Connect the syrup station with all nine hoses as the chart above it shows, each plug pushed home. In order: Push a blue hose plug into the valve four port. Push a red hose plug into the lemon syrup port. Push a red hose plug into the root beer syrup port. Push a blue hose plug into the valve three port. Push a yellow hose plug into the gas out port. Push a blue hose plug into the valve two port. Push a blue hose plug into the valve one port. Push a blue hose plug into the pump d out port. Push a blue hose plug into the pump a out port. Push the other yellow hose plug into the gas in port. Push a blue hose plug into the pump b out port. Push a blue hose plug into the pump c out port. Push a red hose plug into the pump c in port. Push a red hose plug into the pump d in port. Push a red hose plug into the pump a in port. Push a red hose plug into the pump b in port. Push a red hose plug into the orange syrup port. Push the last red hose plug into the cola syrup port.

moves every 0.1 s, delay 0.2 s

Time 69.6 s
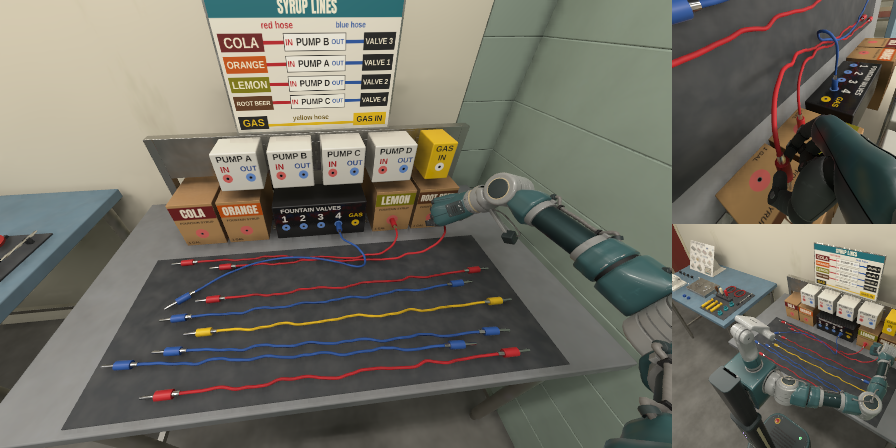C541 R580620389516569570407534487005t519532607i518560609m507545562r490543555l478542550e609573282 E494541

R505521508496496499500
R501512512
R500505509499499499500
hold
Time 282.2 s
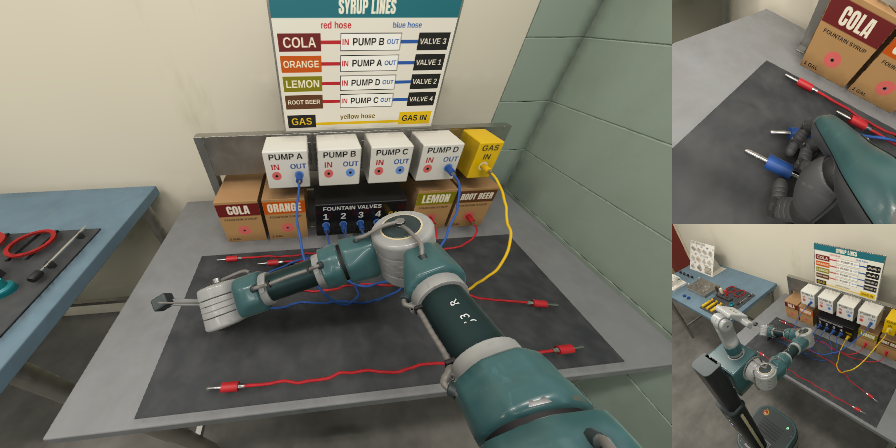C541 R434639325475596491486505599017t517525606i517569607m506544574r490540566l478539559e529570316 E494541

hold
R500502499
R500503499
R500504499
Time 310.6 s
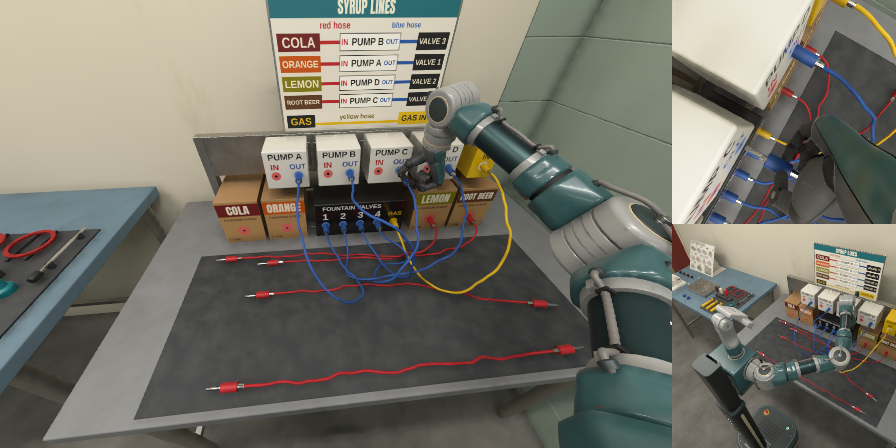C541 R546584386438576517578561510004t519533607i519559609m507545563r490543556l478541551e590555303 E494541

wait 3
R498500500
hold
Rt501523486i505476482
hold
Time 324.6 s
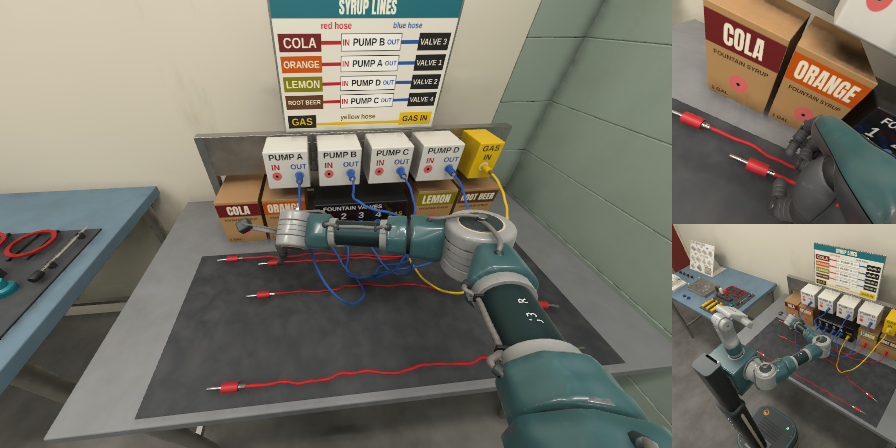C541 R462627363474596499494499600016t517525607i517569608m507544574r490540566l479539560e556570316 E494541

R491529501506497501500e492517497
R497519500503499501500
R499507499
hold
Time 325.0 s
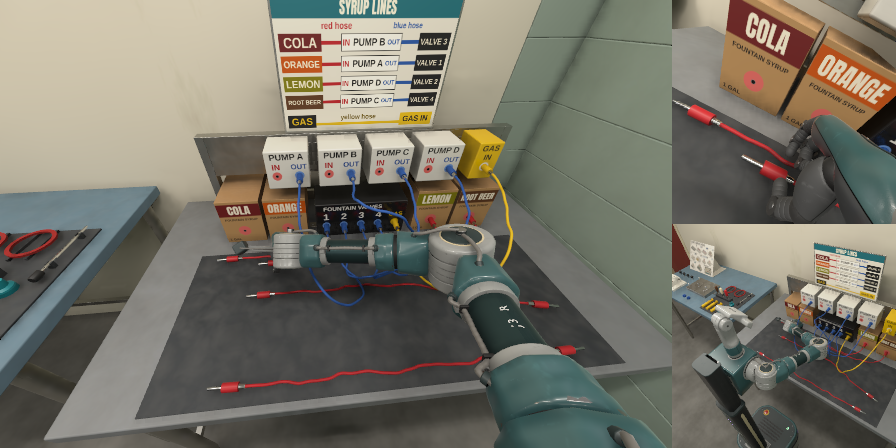C541 R457638365473596510487487598016t517525607i517569608m507544574r490540566l479539560e552577315 E494541

hold
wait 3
R500501500
hold
hold
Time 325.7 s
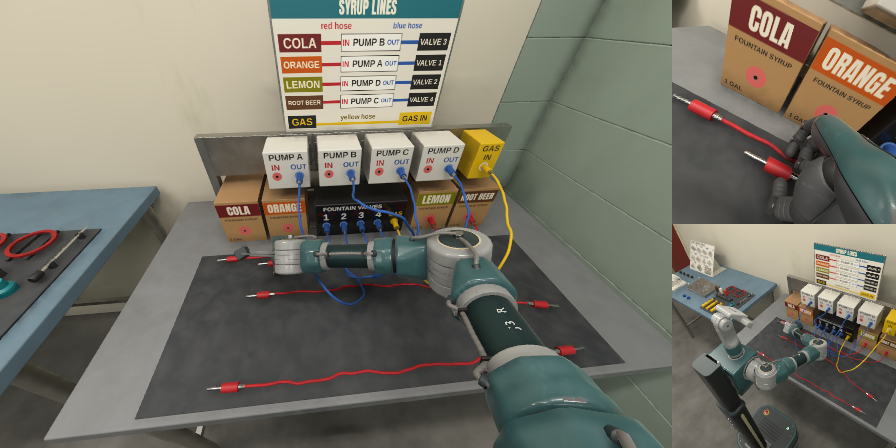C541 R457639365473596510487486598016t517525607i517569608m507544574r490540566l479539560e552577315 E494541

hold
R500501499
R500503499
R499504499
R499504499
R499503499
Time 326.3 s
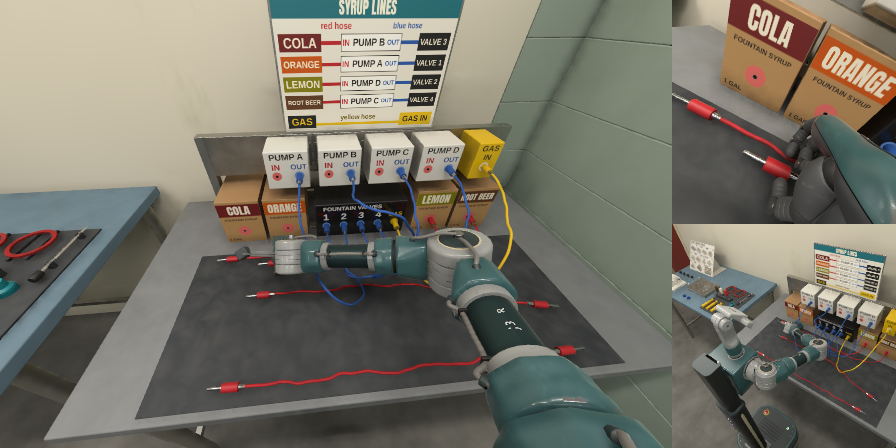C541 R457640365473596510487486598016t517525607i517569608m507544574r490540566l479539560e552578315 E494541

R500504499
hold
R499500499
Rt500499500
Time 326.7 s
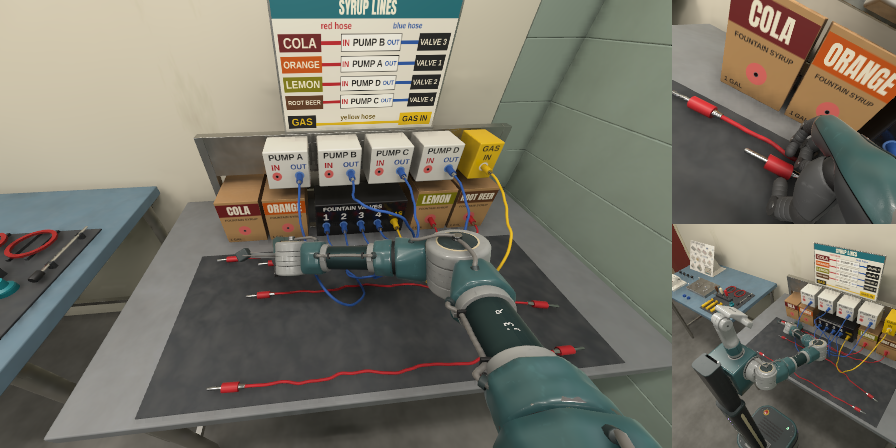C541 R457640365473596510487486598016t517525606i517569608m507544574r490540566l479539560e552579315 E494541

hold
R500501499
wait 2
Rt500502500i500497500
Rt501505500i501495500
Ri501495500
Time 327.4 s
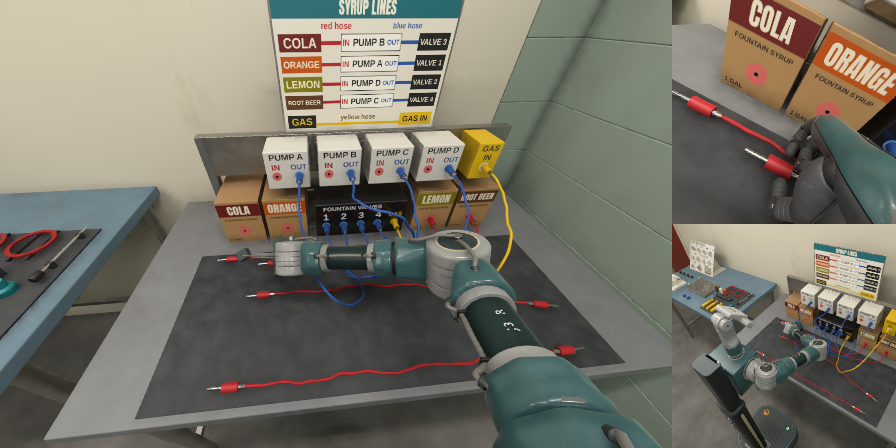C541 R457640365473596510487486598016t517525606i517568608m507544574r490540566l479539560e552579314 E494541

Rt500504500i500495500
Ri500495500
Ri501495500
Rt500502500i501495500
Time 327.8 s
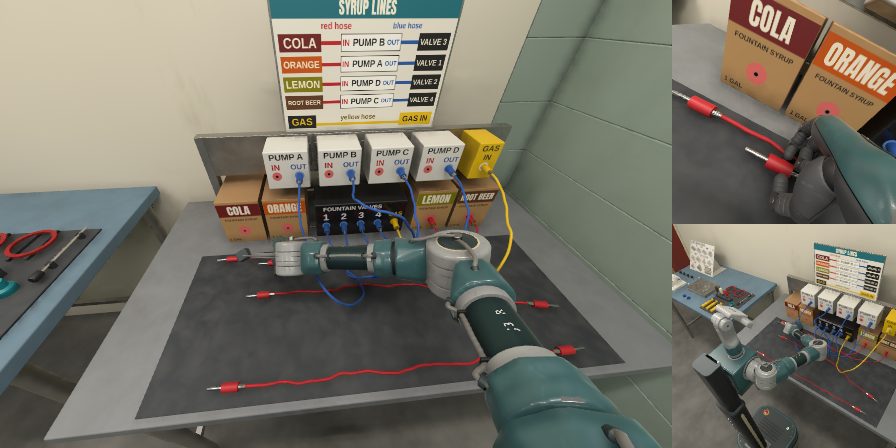C541 R457640365473596510487486598008t518530606i518562608m507544574r490540566l479539560e552579314 E494541

Rt501502499i501496498
Rt501512494i502489493m500500497r500501498l500500498
Rt502520489i504482487r500500497l501500497
R499499499t502522487i504480486m500500497
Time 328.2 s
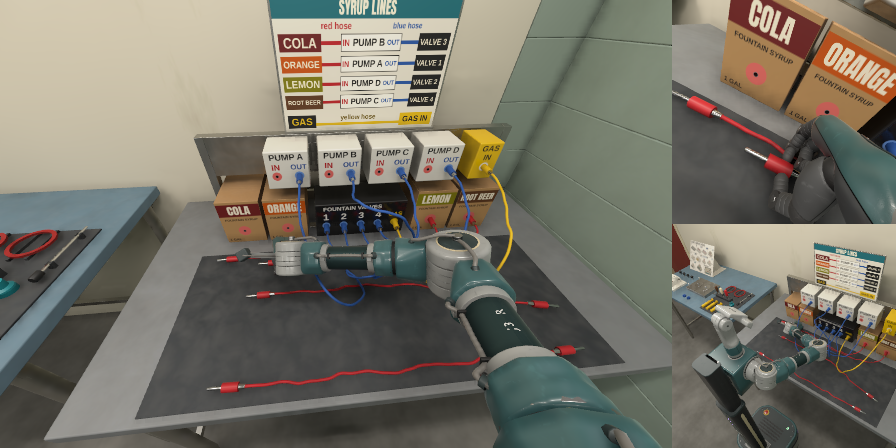C541 R457640365473596510487486598004t518532606i519559607m507544573r490540565l479539559e552579314 E494541

R499491498t503523487i505478485m500500497r500500497l501501497
R501482495m500500497r500500497
R506476483m500500497l500500498
R511474468m500500497r500500497l500500498e520486500
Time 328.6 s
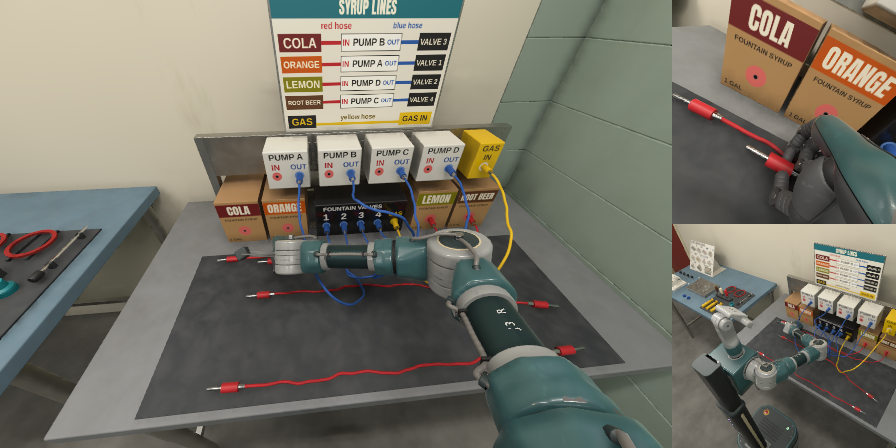C541 R457637365473596510487486598003t518533606i518559608m507544569r490540562l479540555e553577315 E494541

R515475457e523485499
R517476453t502522486i505477484m500500497r500500497l500501498
R518477452
R518477452m500500497r499501498l500501498
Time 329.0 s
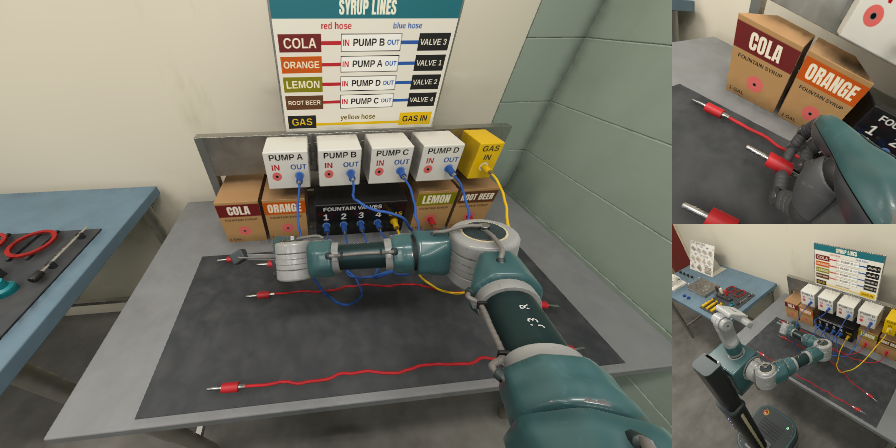C541 R464624347473596511488485598003t518533606i518559608m507544566r491540559l479540553e562572314 E494541

R517477452e516488497
R517477452e513487498
R517477451i505477483m500501499r500501499l500501499e511487499
R517478453
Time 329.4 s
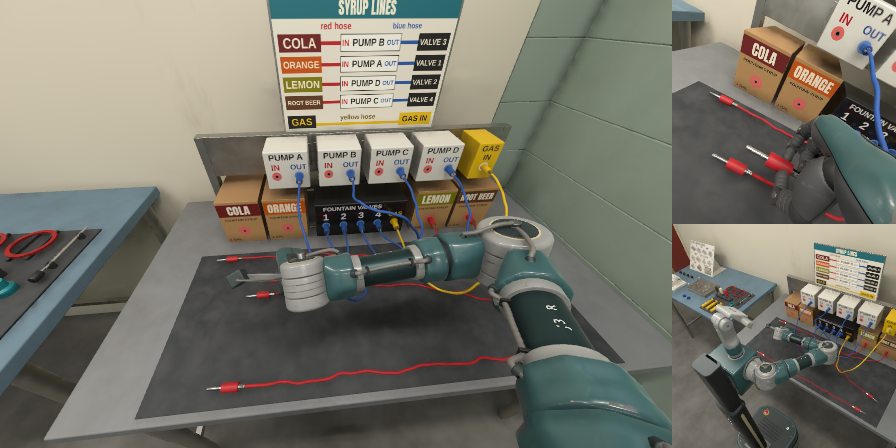C541 R472614327472595511488485598003t518533606i518559608m507544563r490541557l478541551e570568313 E494541

R513481460t503523485i505476483r500502499
R510486470
R505493483
R501498493
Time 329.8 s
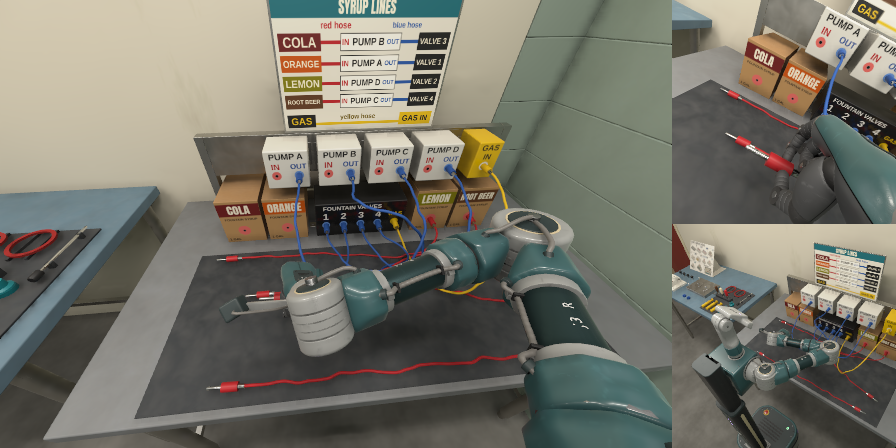C541 R477607313473596511487485598003t518534606i518559609m507545563r490542556l478542551e572565312 E494541

hold
hold
hold
Re498490501
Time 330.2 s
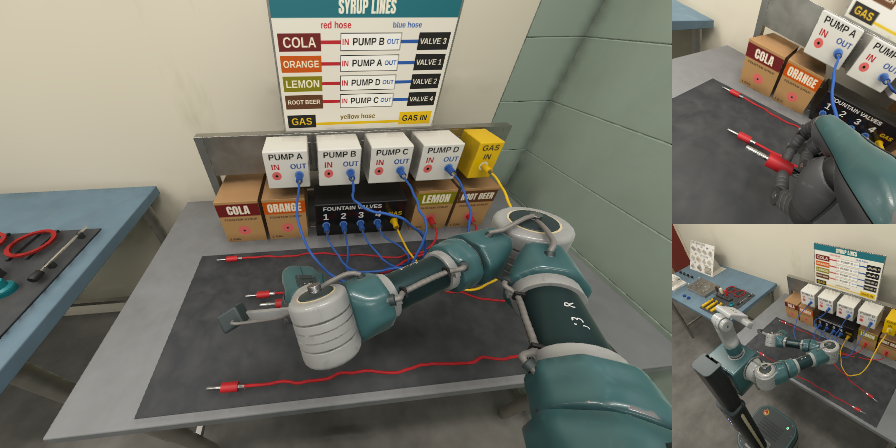C541 R478606312473596510487486598003t518534606i518559609m507545563r490543556l478542551e572565312 E494541

R498500498e498474504
Re495464505
Re495460503
Re493458501
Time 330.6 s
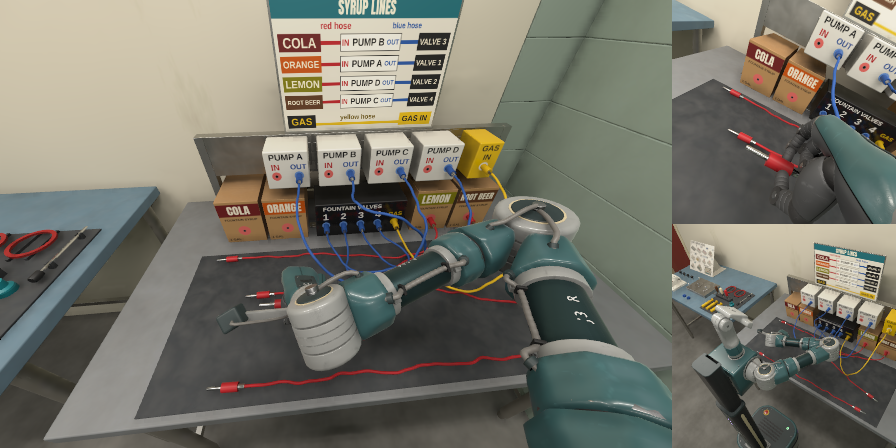C541 R478607312473596511487486598003t518534606i518559609m507545563r490543556l478542551e571557313 E494541

Re490458499
Re490459498
Re488459496
Re485460494
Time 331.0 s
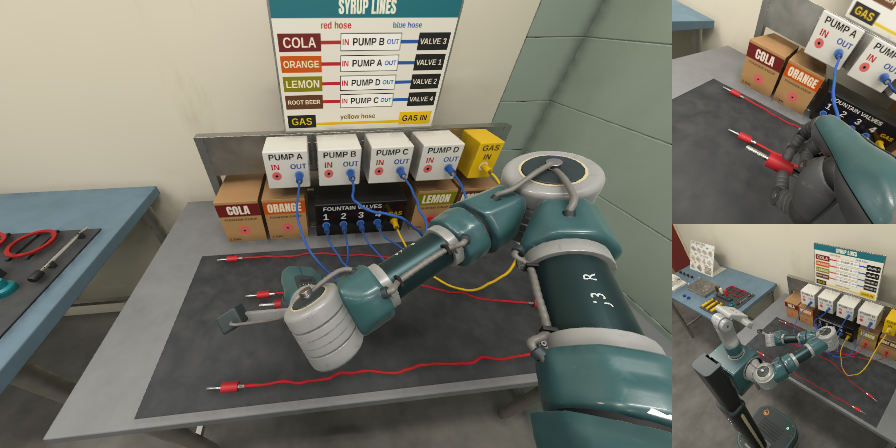C541 R478607312473596511487485598003t518534606i518559609m507545563r490543556l478542551e567540313 E494541

Re489472495
hold
hold
hold
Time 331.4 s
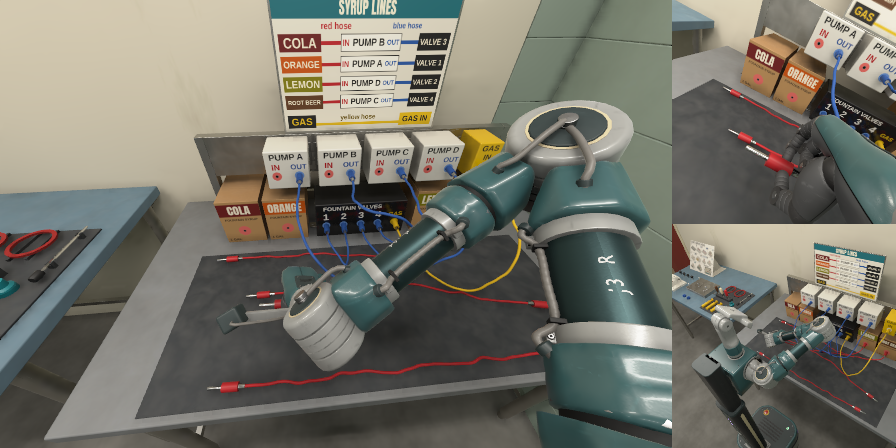C541 R478607312473596511488486598003t518534606i518559609m507545563r490543556l478542551e563529312 E494541

B500498500
B500490500
B500477500
B499467500
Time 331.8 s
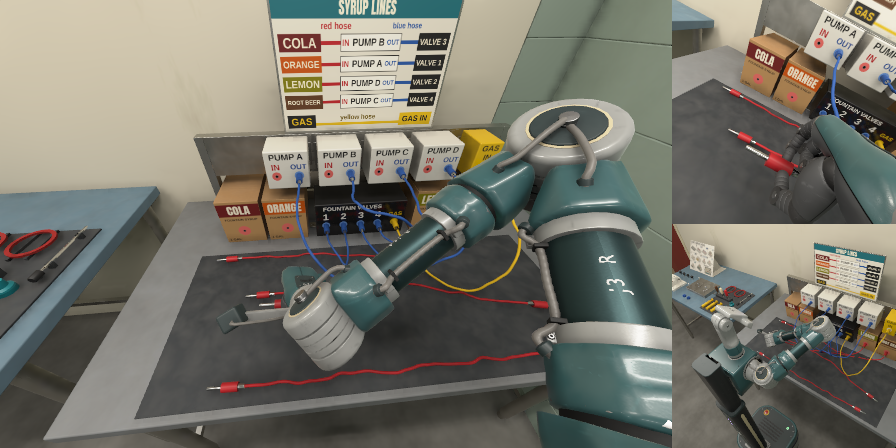C541 R478607312473596511487486598003t518534606i518559609m507545563r490543556l478542551e563529312 E494541

B499465500
B499473500
hold
hold
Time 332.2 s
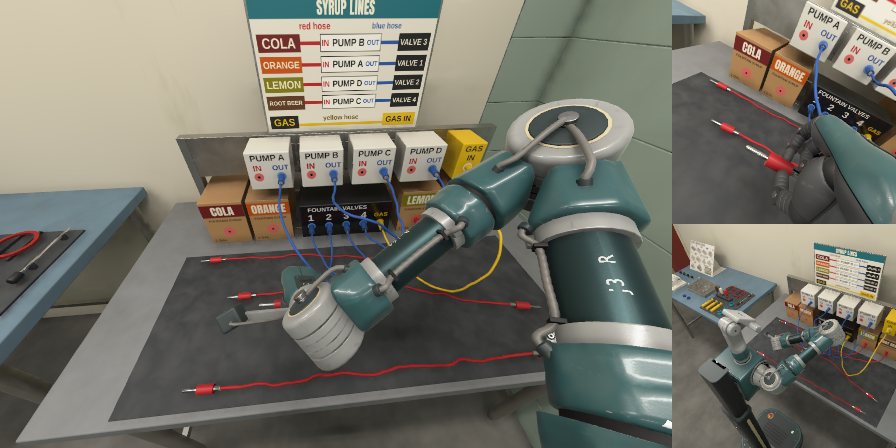C541 R477606312473596511488486598003t518534606i518559609m507545563r490543556l478542551e562529312 E494541

hold
R499501499
hold
hold
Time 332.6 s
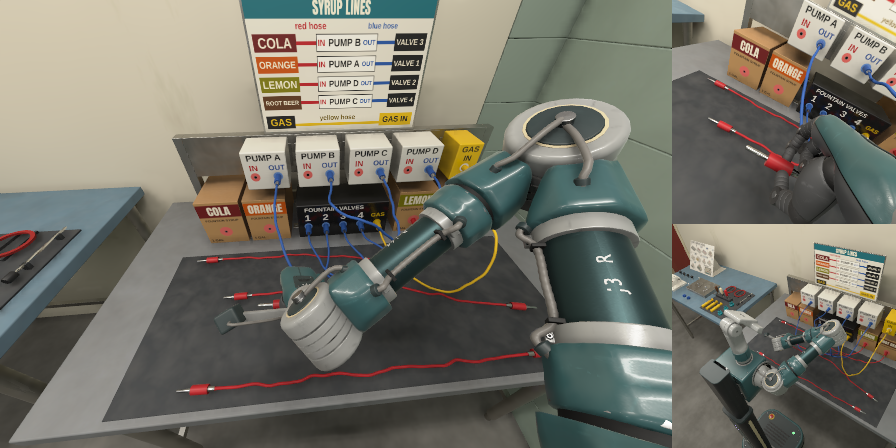C541 R478607312473596511488486598003t518534606i518559609m507545563r490543556l478542551e563529312 E494541

hold
hold
R504498500499505501500
R509495502498510501500
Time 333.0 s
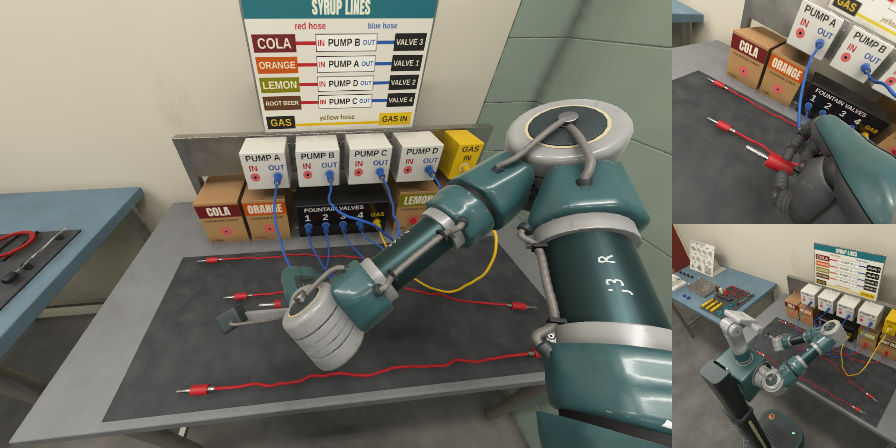C541 R478607312473596511488486598003t518534606i518559609m507545563r490543556l478542551e563529312 E494541

R514493503498514502500
R515492504497517502500
R517491504497518502500e506493496
R517490505497518502500e506492495
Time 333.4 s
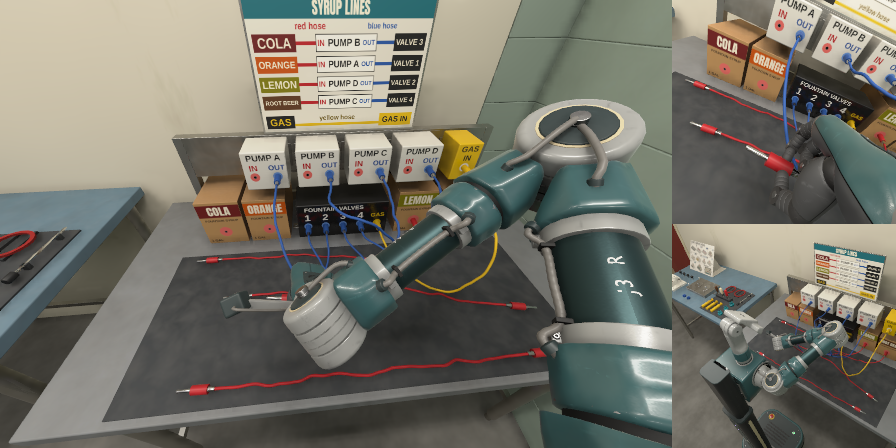C541 R484603314473595513510490599003t518534606i518559609m507545563r490543556l478542551e565529311 E494541

R517491504497518502500e506493495
R516491505496518502500
R516491505496518502500
R516491505497519502500
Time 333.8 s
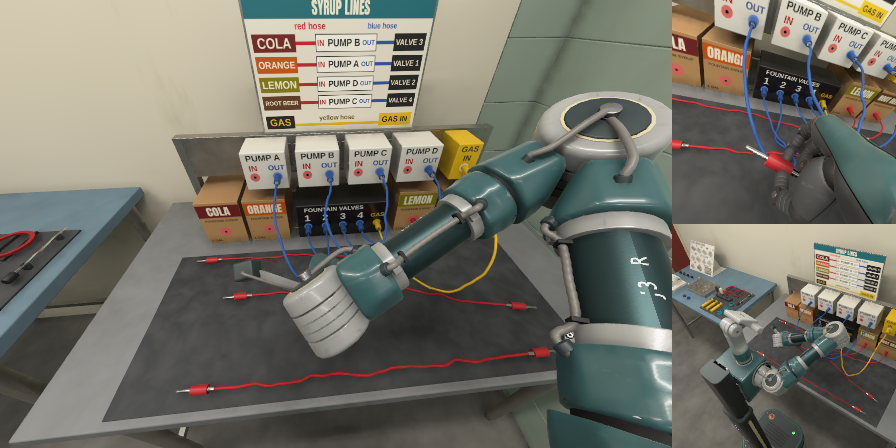C541 R492599316473595515536495593003t518534606i518559609m507545563r490543556l478542551e568526309 E494541

R517491505497519502500
R516490505497518502500
R517491505497518502500
R516491507497518502500e509494494
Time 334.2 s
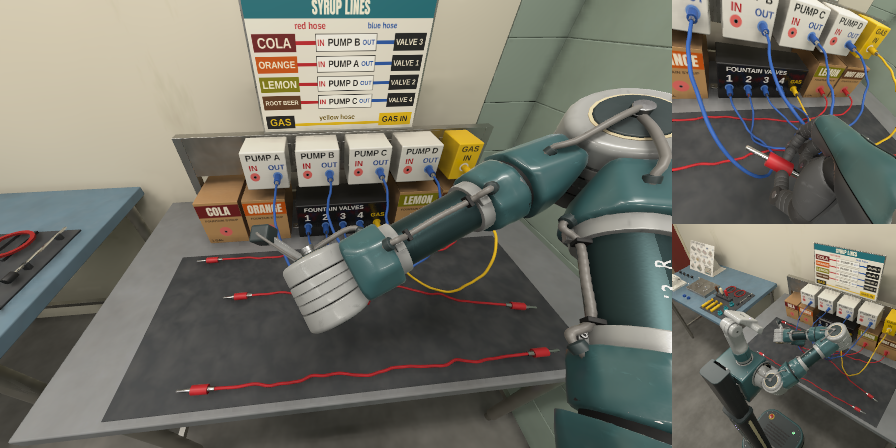C541 R499595319474595518559501580003t518534606i518559609m507545563r490543556l478542551e572526307 E494541

R516491508496518502500e510495494
R516491509496518502500e510496494
R517491511497518502500
R516490513497518502500
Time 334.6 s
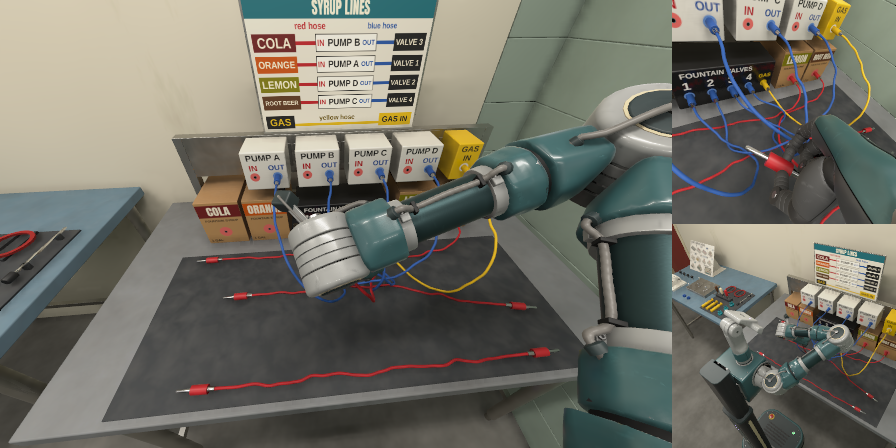C541 R505591322476595519576506564003t518534606i518559609m507545563r490543556l478542551e576524305 E494541

R516490516497518502500
R516491519497518502500
R516491526497519502500
R515491533497518502500
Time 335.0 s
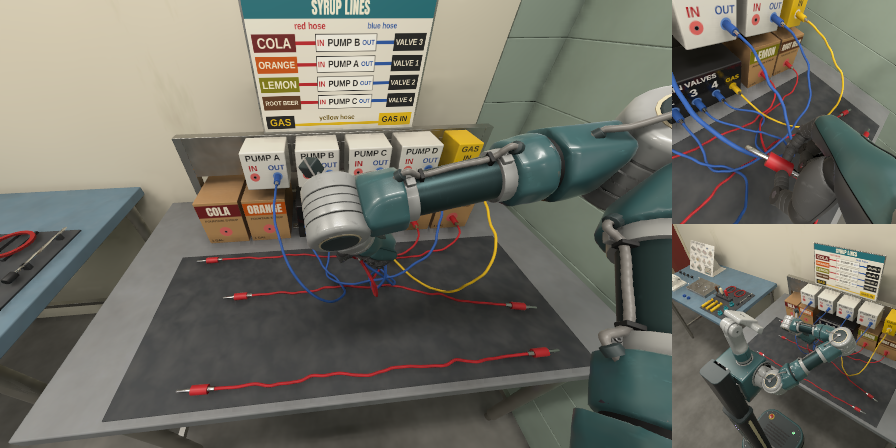C541 R513587331478595522591512539003t518534606i518559609m507545563r490543556l478542551e580524303 E494541

R513492542497517502500e498500501
R511494547497515502500e493500504
R507495549498512501500
R504497547499508501500
